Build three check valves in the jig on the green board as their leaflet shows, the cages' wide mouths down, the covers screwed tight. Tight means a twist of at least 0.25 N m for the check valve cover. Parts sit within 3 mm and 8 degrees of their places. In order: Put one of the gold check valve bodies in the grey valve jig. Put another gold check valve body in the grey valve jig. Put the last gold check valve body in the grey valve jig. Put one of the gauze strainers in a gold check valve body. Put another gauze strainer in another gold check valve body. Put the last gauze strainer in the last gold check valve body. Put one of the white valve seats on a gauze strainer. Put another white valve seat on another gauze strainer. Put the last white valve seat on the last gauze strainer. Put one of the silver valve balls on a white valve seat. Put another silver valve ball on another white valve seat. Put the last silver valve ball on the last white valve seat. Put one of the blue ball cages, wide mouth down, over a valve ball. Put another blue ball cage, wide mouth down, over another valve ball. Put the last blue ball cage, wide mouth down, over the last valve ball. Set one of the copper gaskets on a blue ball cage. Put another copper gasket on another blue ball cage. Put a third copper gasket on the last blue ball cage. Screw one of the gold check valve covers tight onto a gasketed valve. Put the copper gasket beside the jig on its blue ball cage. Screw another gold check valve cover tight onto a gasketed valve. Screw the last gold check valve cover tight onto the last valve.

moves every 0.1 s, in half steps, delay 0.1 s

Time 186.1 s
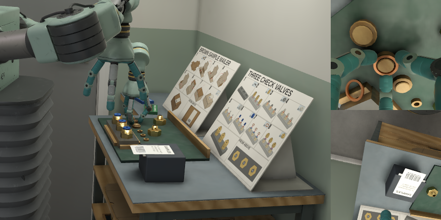C514 R472577576500600500500500600142t500418647i571541647m429541647e458532508 L478634733500600500597500524027t500522646i519490647m481489646e410563749

L498452484
L497438461
L494428429
L493428396
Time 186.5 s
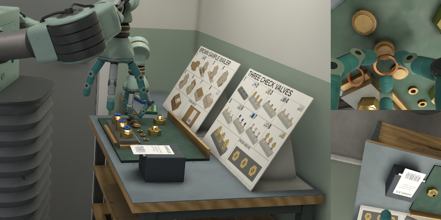C514 R472577576500600500500500600142t500418647i571541647m429541647e458532508 L478626729501600500597500524027t500522646i519490647m481489646e410561749

L493434371
L494446360
L492456355
L491466351501500502500e582498460
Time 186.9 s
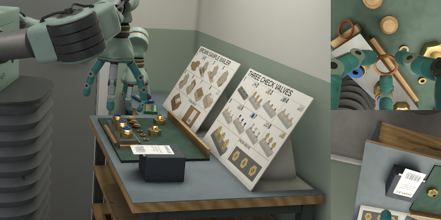C514 R472577575500600500500500600142t500418647i571541647m429541647e458532508 L478617708501600500597499524027t500522646i519490647m481489646e418560746

L490474349
L488484349
L490494353
L491508374
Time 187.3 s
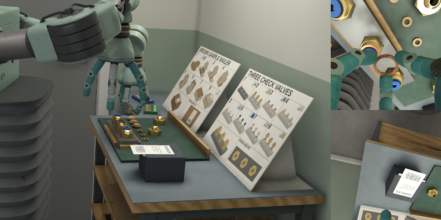C514 R472577575500600500500500600142t500418647i571541647m429541647e458532508 L476615685500600500597500524027t500522646i519490647m481489646e431560738

L494522404
L495530439
L495528468
L496520487
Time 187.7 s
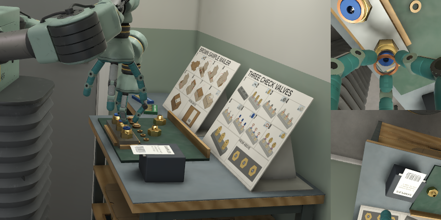C514 R472577575500600500500500600142t500418647i571541647m429541647e458532508 L476619673500600500597500524027t500522646i519490647m481489646e439564732

L497510497
hold
hold
hold
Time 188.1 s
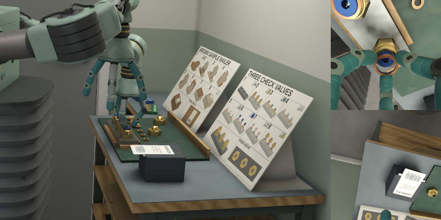C514 R472577575500600500500500600142t500418647i571541647m429541647e458532508 L476620672500600500597500524027t500522646i519490647m481489646e439565732

hold
L498500501
L498504501
L498508501
L498510501
L498510499
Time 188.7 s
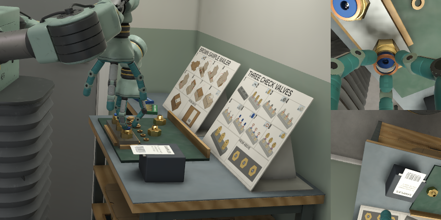C514 R472577575500600500500500600142t500418647i571541647m429541647e458532508 L476621672500600500597500524027t500522646i519490647m481489646e439566732

L498512499t500493497i492506496m507504498
L498510499
hold
hold
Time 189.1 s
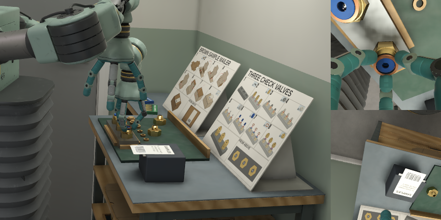C514 R472577575500600500500500600142t500418647i571541647m429541647e458532508 L476623673500600500597500524027t500521646i519490646m480489647e438567732

hold
Lt500496498i494503497m506503497
Lt500499499i498501499m502501499
Lt500501500i501500500m499500500
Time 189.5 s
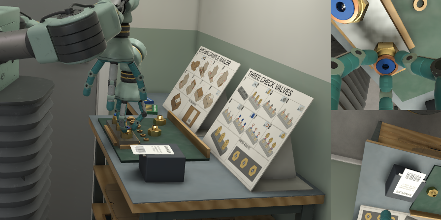C514 R472577575500600500500500600142t500418647i571541647m429541647e458532508 L476623673500600500597500524028t500522646i519490646m480489646e438567732

L498496499t500502500i502499500m498499500
L498486499t500503500i503498500m497498500
L499472498500498500500t500504500i504498500m496498500
L508464491500482500500t500510500i509494500m492495500
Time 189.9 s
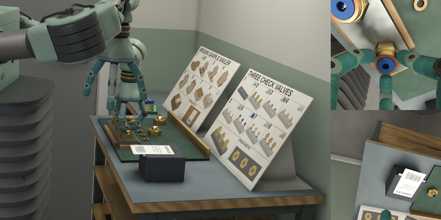C514 R472577575500600500500500600142t500418647i571541647m429541647e458532508 L476622672500600500597500524034t500525646i522489646m477487647e438567732

L518462482500462500500
L533468470500434500500
L545476460500410500500i502498500
L553484454500394500500
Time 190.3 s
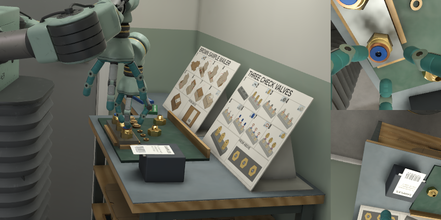C514 R472577575500600500500500600142t500418647i571541647m429541647e458532508 L480617669500600500587500550051t500533646i529483646m471483647e443566728

L557492451502386499500
L559496450502384499500
L559500450501382498500
L559504450499382498500e545508439
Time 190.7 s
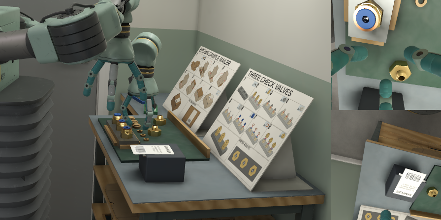C514 R472577575500600500500500600142t500418647i571541647m429541647e458532508 L489617662500600500542500591051t500534646i529483646m471483647e451569719

L557508451499382498500e541506440
L554512456500390500500e538500443
L549518459500402500500e532510445
L535524471499428498500e522516459
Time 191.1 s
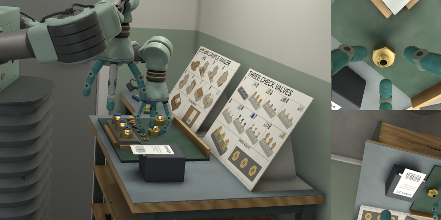C514 R472577575500600500500500600142t500418647i571541647m429541647e458532508 L498619655499600500483500598051t500534646i529483646m471483647e457570710

L522528481499454498500e513518471
L508522491499476498500e504514486
Le502506493
hold
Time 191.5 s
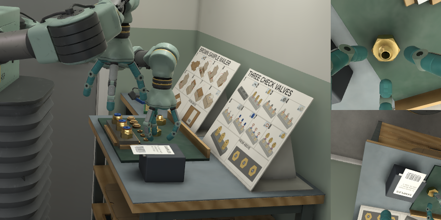C514 R472577575500600500500500600142t500418647i571541647m429541647e458532508 L501623652500600500463500593051t500534646i529483646m471483647e458572707

hold
hold
L498516501
L498536501
L498552501500498500500
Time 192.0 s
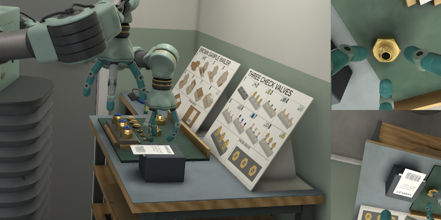C514 R472577575500600500500500600142t500418647i571541647m429541647e458532508 L501624652500600500463500593051t500534646i529483646m471483647e457573707

L498554501
L498544501e498518494
L498530499e501506496
L498516499
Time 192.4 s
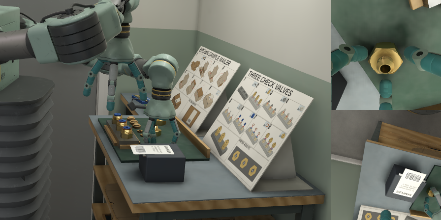C514 R472577575500600500500500600142t500418647i571541647m429541647e458532508 L501632652500600500462500592051t500534646i529483646m471483647e457577707

hold
hold
hold
hold
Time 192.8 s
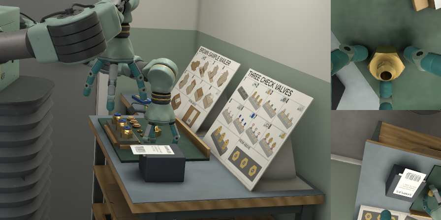C514 R472577575500600500500500600142t500418647i571541647m429541647e458532508 L501634652500600500462500592051t500534646i529483646m471483647e457577707

L498498501
hold
hold
L498498501
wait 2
Lt500496500i496502500m504503500
hold
Li496502500m504503500
Lt500496501i496502500m505502500
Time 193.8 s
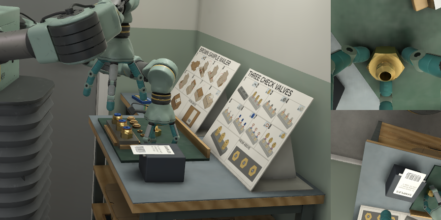C514 R472577575500600500500500600142t500418647i571541647m429541647e458532508 L501634652500600500462500592044t500530646i526485646m474485647e457577707

Li496502500m505502500
Lt500496500i496502500m505502500
Li501500500m501500500
Lt500495498i494504497m506504497
L498498501t500490496i487508494m513508494
Lt500486494i482510492m517510491
L498492501t500487495
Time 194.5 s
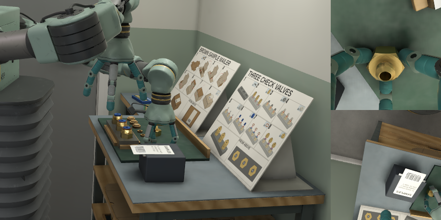C514 R472577575500600500500500600142t500418647i571541647m429541647e458532508 L501634652500600500462500592036t500526646i523487646m478487646e457577707

L498486501i484509493m516509492
L495470504m516509493
L491454505500498500500
L476434517500492500500
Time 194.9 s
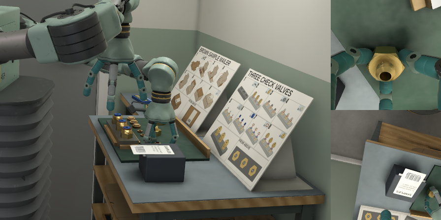C514 R472577575500600500500500600142t500418647i571541647m429541647e458532508 L501631653500600500462500592035t500526646i523487646m478487646e457575708

L455418533500484500500
L432416553500474500500
L411420569500468500500
L401436576500464500500
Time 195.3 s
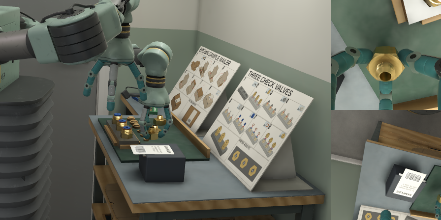C514 R472577575500600500500500600142t500418647i571541647m429541647e458532508 L493619659501600500452500588035t500526646i523487646m478487646e452570716

L398452579501462502500
L411472569501466502500
L431494551501474502500
L455512532501484502500
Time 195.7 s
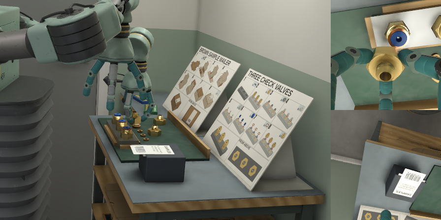C514 R472576575500600500500500600142t500418647i571541647m429541647e458532508 L479614670500600500436500577035t500526646i523487646m478487646e442568729

L475518515
L489516505
L496508501
hold
